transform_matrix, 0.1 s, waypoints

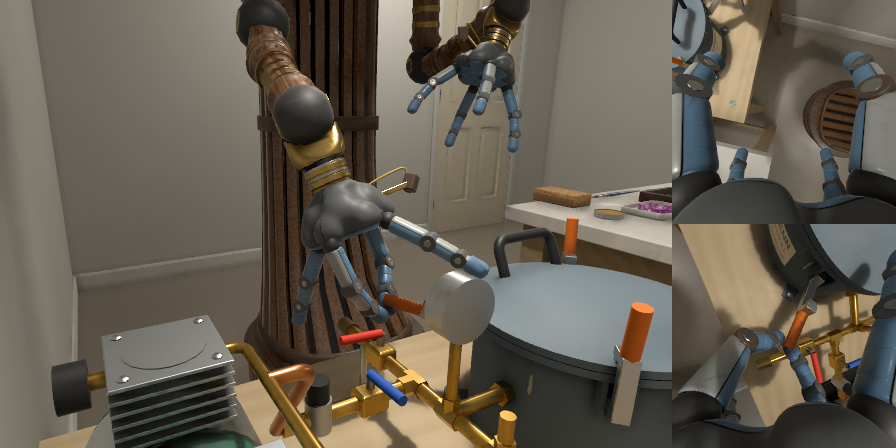R 742 -327 738, 37 24 -90, 54 -84 0, 4, tips 0 -12 179, 145 0 158, 0 12 178, -145 0 158. L 484 39 963, 11 -48 -87, -55 -76 34, 195, tips 0 110 179, 110 0 179, 0 -110 179, -110 0 179. Camera 1227 -660 1011, -85 46 -26, 47 88 1
right matrix: 0.754 0.543 0.370 0.742 0.487 -0.840 0.240 -0.327 0.441 0.000 -0.897 0.738; gripper: 0.004; thumb: 0.000 -0.012 0.179; index: 0.145 0.000 0.158; middle: 0.000 0.012 0.178; ring: -0.145 0.000 0.158
left matrix: 0.825 -0.554 0.112 0.484 -0.444 -0.758 -0.478 0.039 0.350 0.344 -0.871 0.963; gripper: 0.195; thumb: 0.000 0.110 0.179; index: 0.110 0.000 0.179; middle: 0.000 -0.110 0.179; ring: -0.110 0.000 0.179

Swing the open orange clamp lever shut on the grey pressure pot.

right matrix: 0.757 0.536 0.374 0.751 0.480 -0.844 0.240 -0.318 0.444 -0.002 -0.896 0.744; gripper: 0.005; index: 0.146 0.000 0.158; middle: 0.000 0.012 0.179; ring: -0.146 0.000 0.158
left matrix: 0.825 -0.554 0.113 0.483 -0.443 -0.758 -0.478 0.039 0.351 0.344 -0.871 0.963
